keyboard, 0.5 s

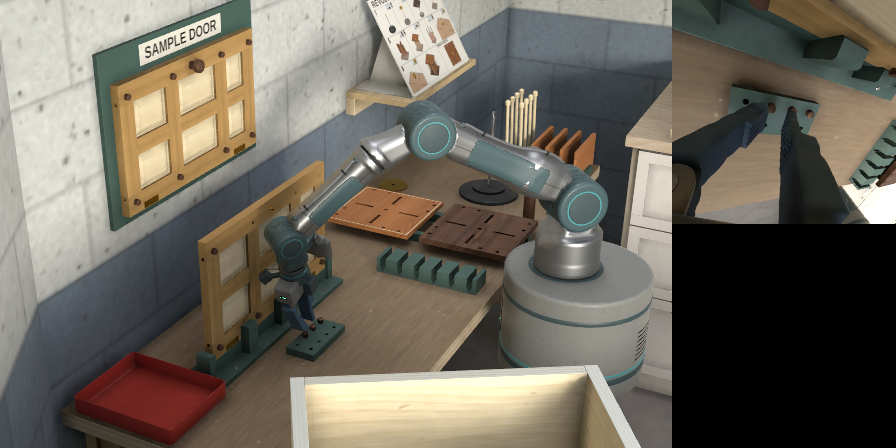R -72 1240 2108, 16 94 29, 45 -33 83, 21. Base. Camera 1310, 0 43 90, 100 0 0

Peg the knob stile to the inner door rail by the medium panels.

> a1 f26 w3 k1 e1
